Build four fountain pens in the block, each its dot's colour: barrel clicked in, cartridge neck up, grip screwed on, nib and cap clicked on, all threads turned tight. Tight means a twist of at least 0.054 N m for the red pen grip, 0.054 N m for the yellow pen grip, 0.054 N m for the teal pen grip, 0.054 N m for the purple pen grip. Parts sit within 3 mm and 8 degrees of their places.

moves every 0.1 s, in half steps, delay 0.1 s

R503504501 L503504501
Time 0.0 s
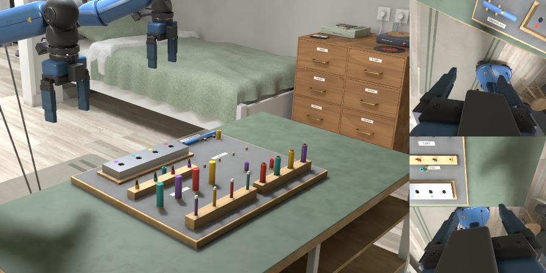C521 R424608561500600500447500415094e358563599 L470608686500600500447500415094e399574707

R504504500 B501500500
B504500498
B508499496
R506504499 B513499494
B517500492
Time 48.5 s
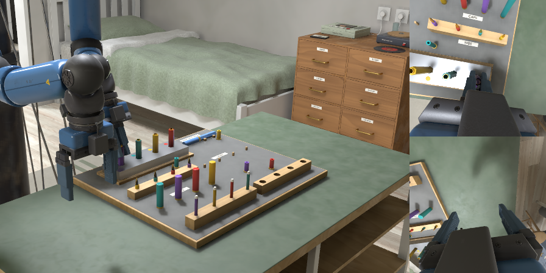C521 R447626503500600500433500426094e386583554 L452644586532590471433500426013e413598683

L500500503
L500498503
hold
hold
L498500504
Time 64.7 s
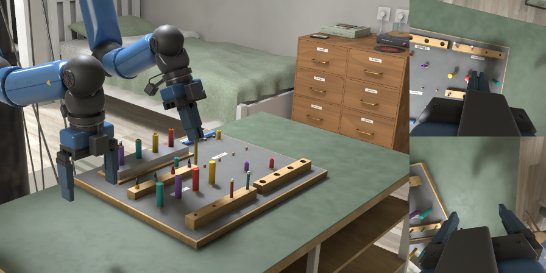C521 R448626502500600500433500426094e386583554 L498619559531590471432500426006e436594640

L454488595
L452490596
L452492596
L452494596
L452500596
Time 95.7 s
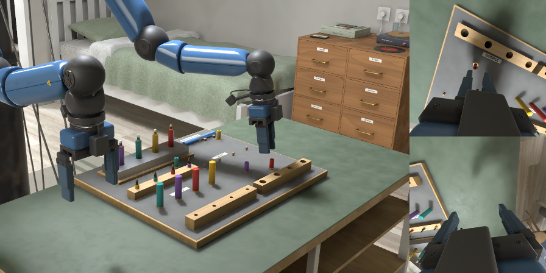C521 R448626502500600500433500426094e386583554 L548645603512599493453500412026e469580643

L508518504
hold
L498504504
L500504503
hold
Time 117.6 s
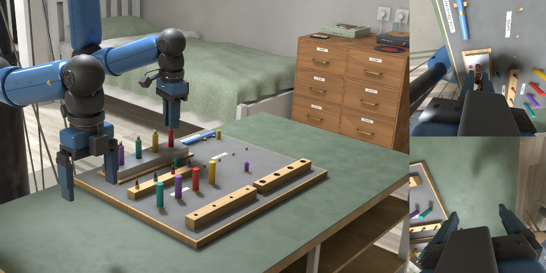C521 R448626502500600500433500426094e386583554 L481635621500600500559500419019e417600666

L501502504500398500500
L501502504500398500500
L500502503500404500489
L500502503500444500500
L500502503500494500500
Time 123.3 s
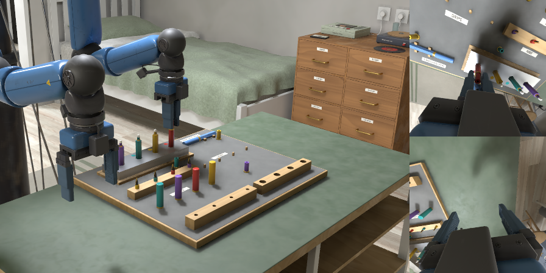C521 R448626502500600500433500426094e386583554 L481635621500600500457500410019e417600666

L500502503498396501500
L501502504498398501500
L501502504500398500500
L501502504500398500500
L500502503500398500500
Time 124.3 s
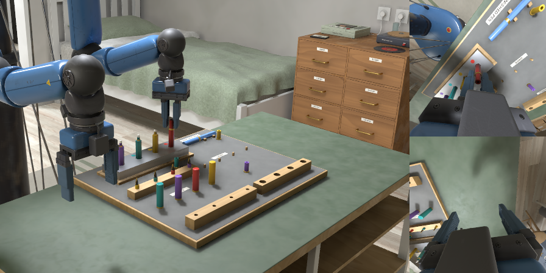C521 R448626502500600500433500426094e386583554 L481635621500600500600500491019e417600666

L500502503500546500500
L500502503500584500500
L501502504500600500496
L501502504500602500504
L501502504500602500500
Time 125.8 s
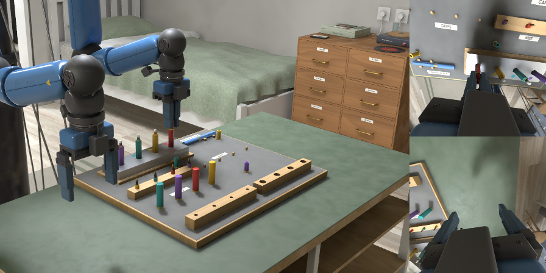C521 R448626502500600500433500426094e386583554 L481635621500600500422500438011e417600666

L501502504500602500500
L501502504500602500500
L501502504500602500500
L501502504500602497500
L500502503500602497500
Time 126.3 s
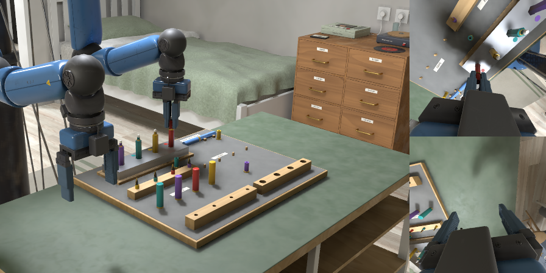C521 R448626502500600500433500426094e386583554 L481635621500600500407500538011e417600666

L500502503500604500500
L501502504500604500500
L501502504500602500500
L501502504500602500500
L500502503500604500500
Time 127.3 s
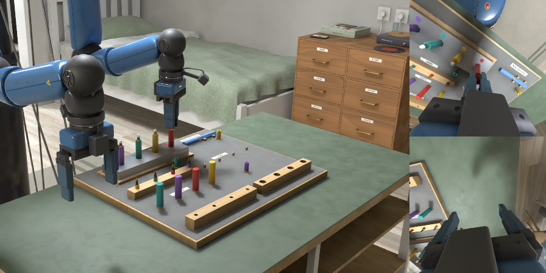C521 R448626502500600500433500426094e386583554 L481635621500600500534500594011e417600666

L501502504500500500515
hold
hold
hold
hold
hold
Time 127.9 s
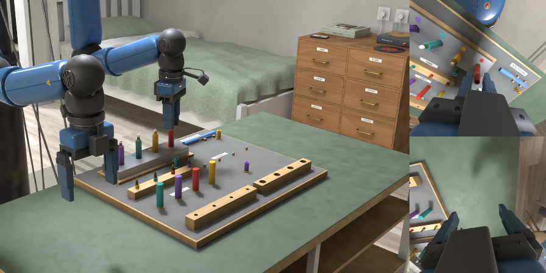C521 R448626502500600500433500426094e386583554 L481635621500600500534500594026e417600666

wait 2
L514502499
L529502494500496500500
L542504494500480500500
L550504501500458500500
L553502514500430500500
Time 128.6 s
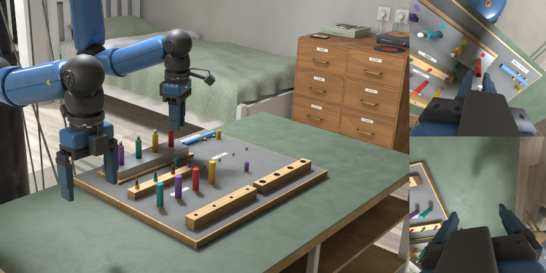C521 R448626502500600500433500426094e386583554 L486636619500600500528500596026e422599664

L553502526499410498500
L552504538499402498500
L548504546500402500500
L542504551500402500500
L539508554500400500500
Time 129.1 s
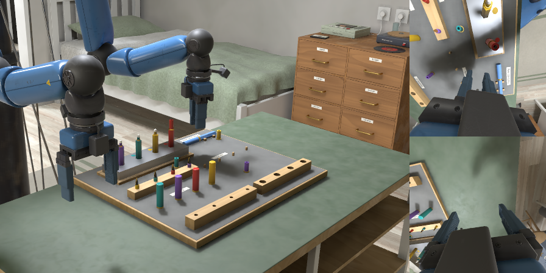C521 R448626502500600500433500426094e386583554 L500636626500600500449500586026e430599661

L536510553500400500500
L533510556500400500500
L531512557500400500500
L530516558500402500500
L526520556501402502500
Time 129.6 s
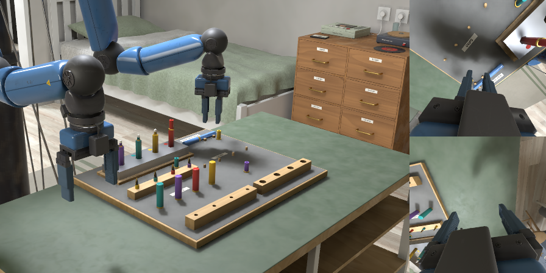C521 R448626502500600500433500426094e386583554 L510638641500600499400500509026e434598662

L523526553501402502500
L521530545502414499500
L515530534502430499500
L508528522500456500500
L503524513500482500500
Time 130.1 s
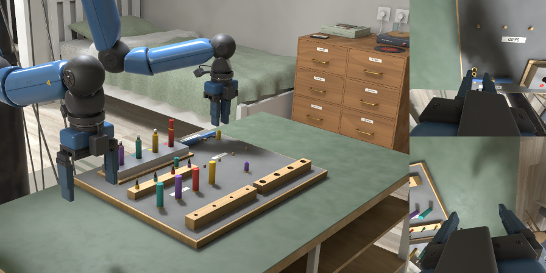C521 R448626502500600500433500426094e386583554 L516645653500600500427500432026e437597664

L501516507
hold
L501504502500500500500
hold
L500502503
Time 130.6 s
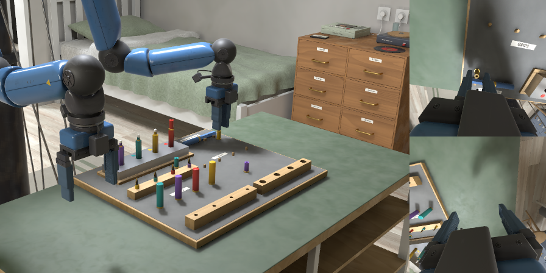C521 R448626502500600500433500426094e386583554 L516648654500600500433500426026e438597664

hold
hold
hold
L501520502
L504536502
L504538502
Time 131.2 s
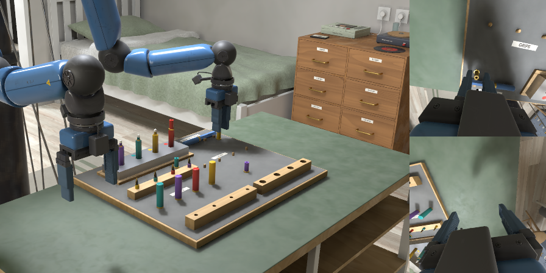C521 R448626502500600500433500426094e386583554 L516650654500600500432500426026e437597664

L503530503
L500518503
L500508503
hold
L500502503500500500482
hold
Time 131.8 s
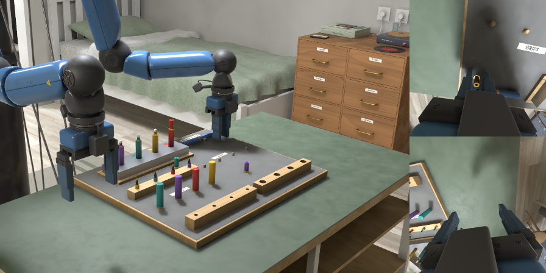C521 R448626502500600500433500426094e386583554 L516655654500600500432500426026e438597664

hold
hold
hold
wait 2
L501502502499500498497
L501502502499500498497
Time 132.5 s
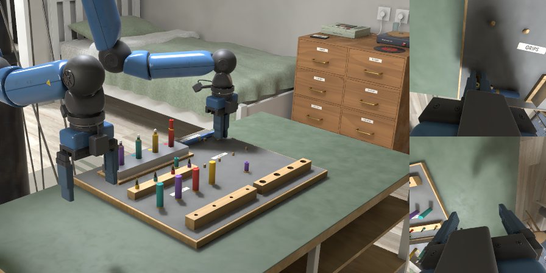C521 R448626502500600500433500426094e386583554 L516655654500600500432500426011e437597664

hold
hold
R500496503 L500498503
R500482503e500476487 L500486503e499482496
R500466503e500458487 L501470504e499464496
R499458506e501450489 L501460504e499456496
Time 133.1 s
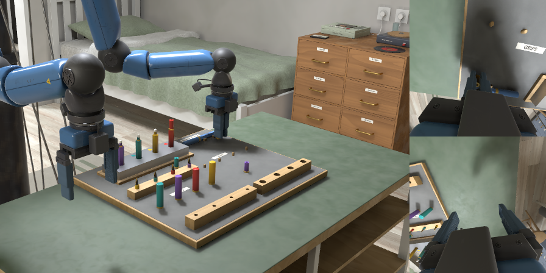C521 R448625502500600500433500426094e386581554 L516654654500600500432500426011e437596664

R499464506e501456489 L500466503e499460496
R498474504e500466487 L500476503e499472496
R500490503
hold
hold
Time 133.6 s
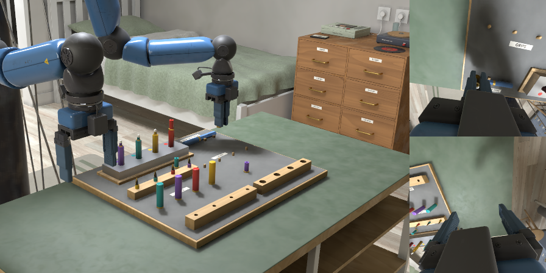C521 R447617503500600500433500426094e386573554 L516645654501600500432500426011e437587665

hold
hold
L500486503
L496470498
L479458481
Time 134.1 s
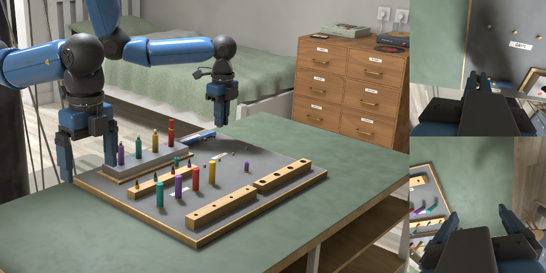C521 R448617502500600500433500426094e386573554 L516644654501600500432500426011e437588665

L459452459
L443454443500500503500
L434458435
L429466429
L427472428
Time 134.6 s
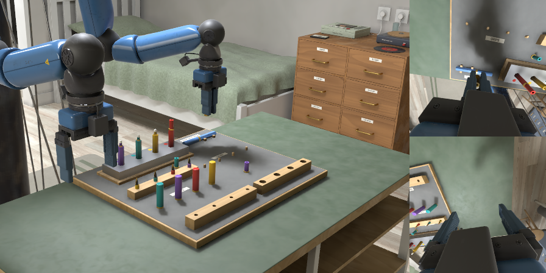C521 R448617502500600500432500426094e386573554 L505632642500600500432500426011e429589663

L427476428
L426480426
L425488427
L426494426
L433504434
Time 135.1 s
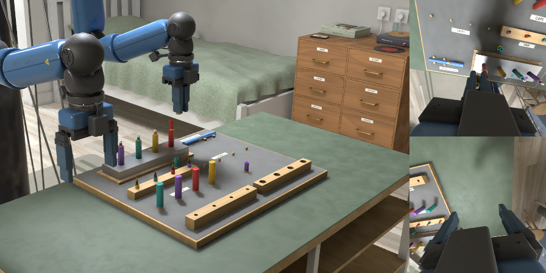C521 R448617502500600500433500426094e386573554 L485625621500600500432500426011e420590665

L443516443
L464524465
L483524486
L495518497
hold
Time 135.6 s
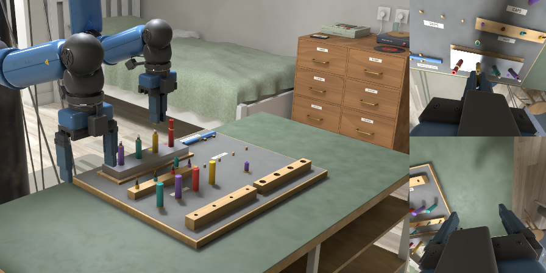C521 R448617502500600500433500426094e386573554 L472628608500600500433500426011e418590666

hold
hold
hold
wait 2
L501508504
L500516503
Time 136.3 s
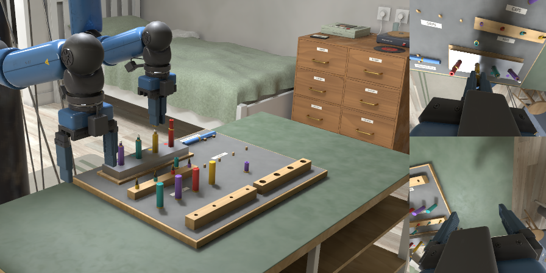C521 R448617502500600500433500426094e386573554 L472629608500600500432500426011e418590666

L500518503
L501518504
L501518504
L501516504
L501514504
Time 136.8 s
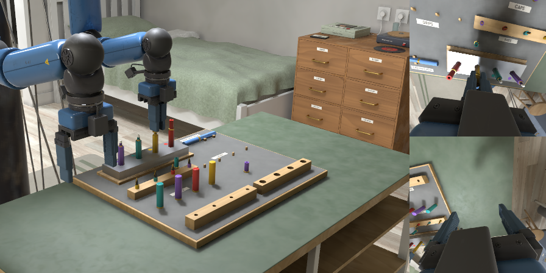C521 R448617502500600500433500426094e386573554 L472633608500600500432500426011e417590667

L503512503
hold
hold
hold
L500504503500500500508
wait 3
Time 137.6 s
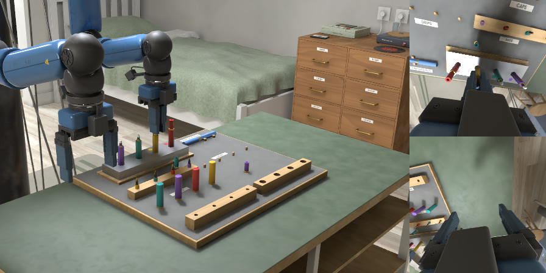C521 R448617502500600500433500426094e386573554 L472635608500600500432500426011e417590667

hold
hold
L499502506499494498500
L496502508500486500500
L495502509500480500500
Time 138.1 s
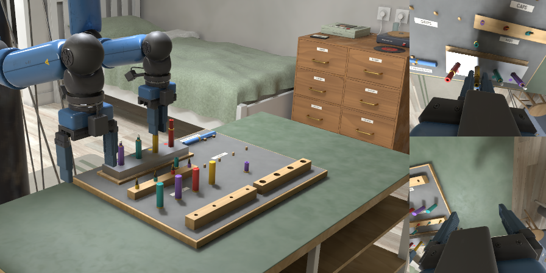C521 R448617502500600500433500426094e386573554 L472635608500600500434500425019e417590667

L493502511500478500500
L494502508500458500500
L498502504500428500500
L501502504500408500500
L503500503498400501500
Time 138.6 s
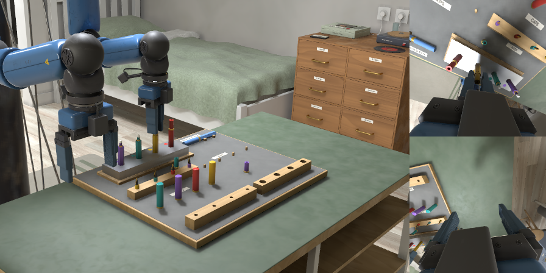C521 R448617502500600500433500426094e386573554 L470635609500600500466500406019e415590668

L500500503498398501500
L500502503500398500500
L501502504500398500500
L501502504500398500500
L501502504500400500500
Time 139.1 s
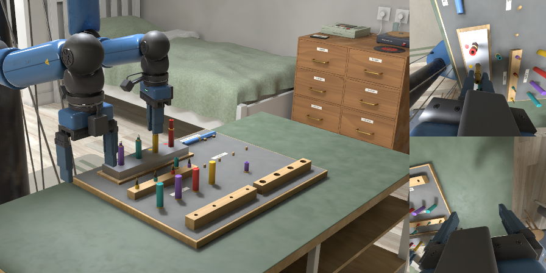C521 R448617502500600500433500426094e386573554 L471635609500600500557500418019e415590668

L500502503500400500500
L501502502500424500489
hold
L501502504500520500500
L501502504500568500500
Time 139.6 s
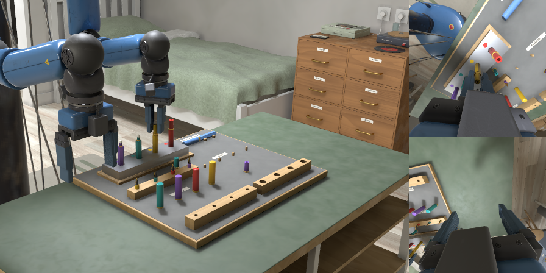C521 R448617502500600500433500426094e386573554 L471635609500600500597500476012e415590668

L501502504500594500500
L501502504500602500500
L501502504500602500500
L501502504500602500500
L501502504500602500500
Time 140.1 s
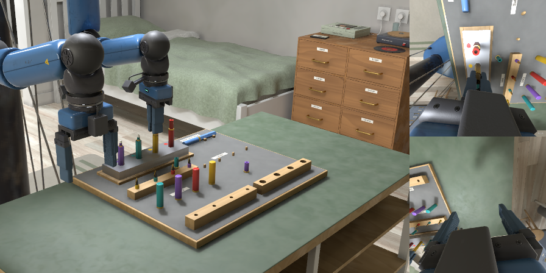C521 R448617502500600500433500426094e386573554 L471635609500600500549500413011e415590668

L501502504500604500500
L501502504500604500500
L501502504499602498500
L501502504499602498500
L501502502500602500500
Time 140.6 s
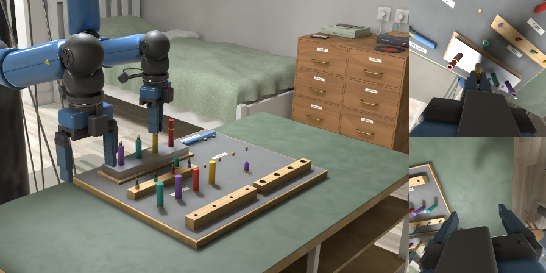C521 R448617502500600500433500426094e386573554 L471635610500600500456500410011e415590669

L501502502500602500500
L501502502499604498500
L500502503499602498500
L500502503500602500500
L500502503500604500500
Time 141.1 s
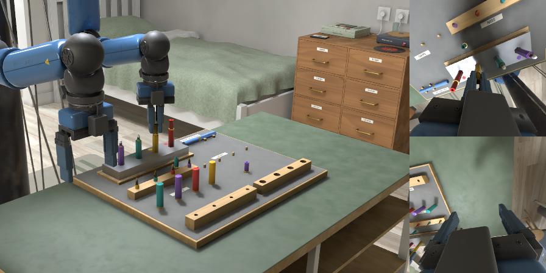C521 R448617503500600500433500426094e386573554 L471635610500600500401500485011e415590668

L501502504500602500500
L501502504497602500500
L500502503498602501500
L500502503500604500500
L500502503499604498500
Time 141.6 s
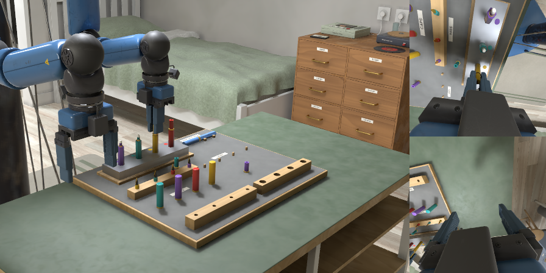C521 R448617502500600500433500426094e386573554 L471635610500600500432500573011e415590668

L500502503499602498500
L500502503500602500500
L501502504500602500500
L501502504498602501500
L501502504498580501500
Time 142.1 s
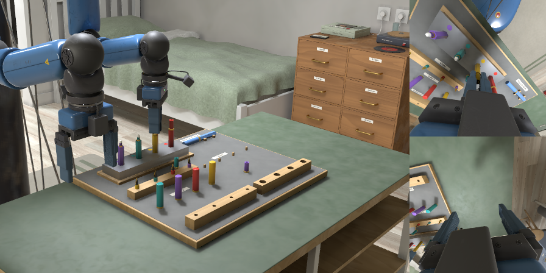C521 R448617502500600500433500426094e386573554 L471635609500600500522500597011e415590668

L500502503500538500500
hold
hold
L501502504498498501510
L501502504500490500508
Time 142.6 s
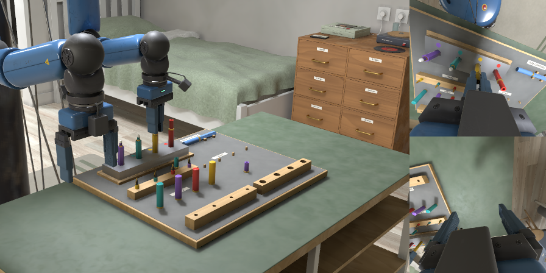C521 R448617502500600500433500426094e386573554 L471635609500600500555500583011e415590668

L500502503500454500500
L500502503500416500500
L501502504500400500500
L501502504500398500500
L500502503500396500500
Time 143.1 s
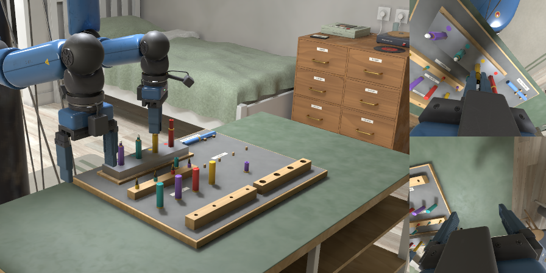C521 R448617502500600500433500426094e386573554 L471635610500600500506500600014e415590668

L501502502500396500500
L503502503500396500500
L501502504498396501500
L500502503498396501500
L500502503500398500500
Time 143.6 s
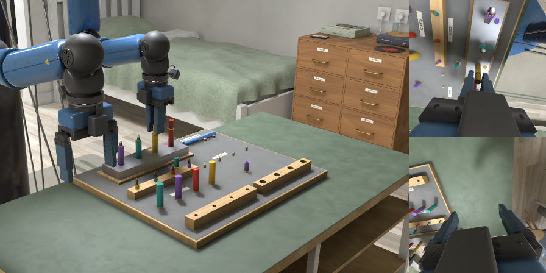C521 R448617502500600500433500426094e386573554 L471635609500600500420500560019e415590668

L501502504500398500500
L501502504500396500500
L501502504500396500500
L500502503500396500500
L500502503500396500500
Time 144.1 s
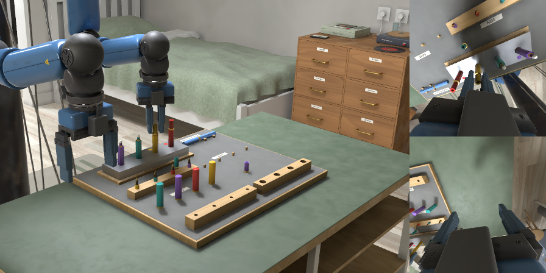C521 R448617502500600500433500426094e386573554 L471635610500600500405500467019e415590669

L500500503498398501500
L501500504498398501500
L501502504500396500500
L501502504501396502500
L501502502500396500500
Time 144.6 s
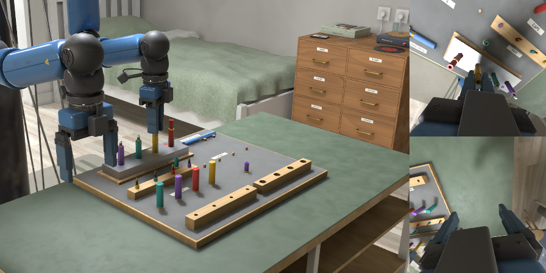C521 R448617502500600500433500426094e386573554 L471635610500600500474500403019e415590669

L501502502500396500500
L500502503498396501500
L501502504498396501500
L501502504500396500500
L501502504500398500500
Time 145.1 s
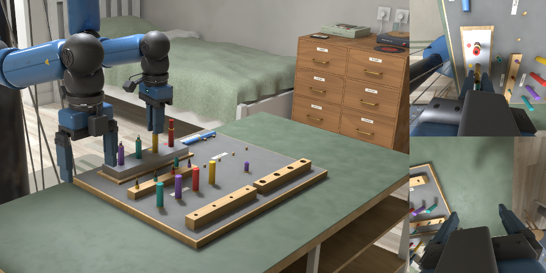C521 R448617502500600500433500426094e386573554 L471635609499600500566500425019e415590668

L500502503500406500489
L500502503500444500500
L501502504500492500500
L501502504500544500500
L501502504500584500500
